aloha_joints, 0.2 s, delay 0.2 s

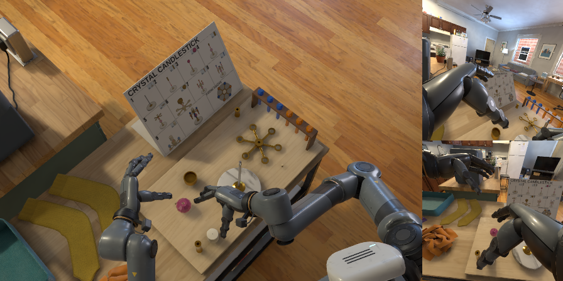R joints 48 29 -56 136 25 -88 100, 425 122 1066, -3 55 -84, 100 6 1, 96, tips 17 -13 122, 29 106 123, 6 107 125, -13 40 66. L joints 8 49 9 127 76 -50 42, 570 209 1142, 22 -82 -53, -94 -4 -33, 96, tips 17 13 122, 29 -106 124, 6 -107 125, -18 -107 121. Torso joints 656. Camera 68 270 2229, 43 -20 -88, -48 -88 -4
[0.146, 0.855, 0.157, 2.214, 1.326, -0.880, 0.740, 1.00, 0.017, 0.013, 0.122, 0.029, -0.106, 0.124, 0.006, -0.107, 0.125, -0.018, -0.107, 0.121, 0.846, 0.512, -0.983, 2.367, 0.444, -1.535, 1.742, 1.00, 0.017, -0.013, 0.122, 0.029, 0.106, 0.123, 0.006, 0.107, 0.125, -0.013, 0.040, 0.066, 0.656]

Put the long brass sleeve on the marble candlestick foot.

[0.145, 0.854, 0.156, 2.214, 1.326, -0.880, 0.740, 1.00, 0.017, 0.013, 0.122, 0.029, -0.106, 0.124, 0.006, -0.107, 0.125, -0.018, -0.107, 0.121, 0.821, 0.515, -1.015, 2.355, 0.407, -1.504, 1.742, 0.97, 0.017, -0.006, 0.123, 0.029, 0.100, 0.124, 0.006, 0.100, 0.125, -0.013, 0.040, 0.066, 0.656]
